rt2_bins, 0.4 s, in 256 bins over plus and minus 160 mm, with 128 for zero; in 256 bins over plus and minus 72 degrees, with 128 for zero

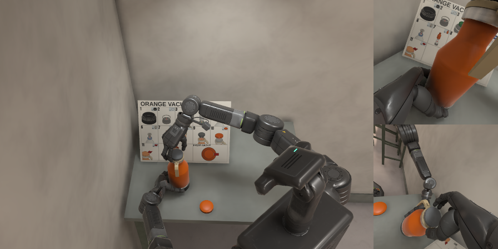R 568 -49 228, 0 1 -100, -4 100 1, 59, tips 15 9 124, 24 83 125, 6 84 125, -10 40 66, -21 39 60. L 568 -39 24, -21 -78 -59, -97 26 0, 85, tips 15 2 125, 24 -99 126, 6 -97 126, -10 -43 56, -22 -42 51. Base. Camera -180 473 1418, 53 -41 -74, -65 -76 -4

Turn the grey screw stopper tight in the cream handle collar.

0 128 128 128 128 128 125 135 128 131 128 128 124 128 128 124 128 128 128 128 128 128 128 128 128 128 128 128 128 70 128 128 128 128 128 128 128 128 128 128 128 128 128 128 128 128 128 128
